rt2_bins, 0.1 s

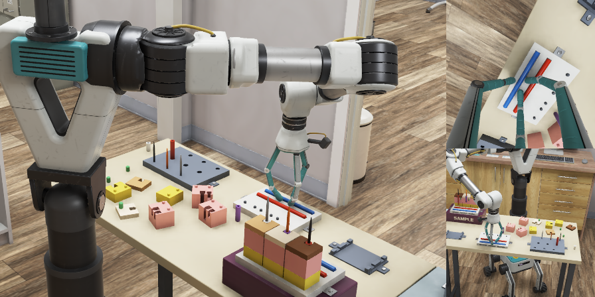R 427 -415 29, 0 0 -100, -82 57 0, 25, tips 0 -20 200, 16 9 200, -17 9 200. Base. Camera -1150 -524 902, 89 16 -42, 19 -98 3

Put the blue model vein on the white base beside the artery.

0 128 128 128 128 128 128 215 128 128 128 128 128 128 129 128 127 128 128 128
